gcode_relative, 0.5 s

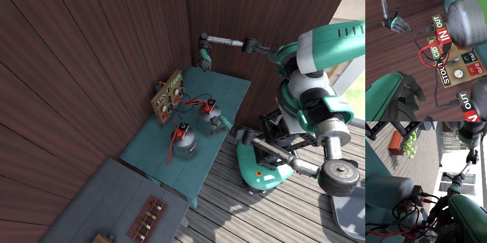R 555 -307 1102, 55 51 -66, -68 74 0, 14, tips 17 27 106, 17 68 108, 6 43 74, -10 40 66, -22 40 59. L 534 147 1091, 94 -7 -34, 3 99 -13, 14, tips 17 -27 106, 17 -68 108, 6 -43 74, -10 -40 66, -22 -39 59. Base. Camera 581 677 1898, 10 -58 -81, -99 -1 -11

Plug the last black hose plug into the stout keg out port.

M2
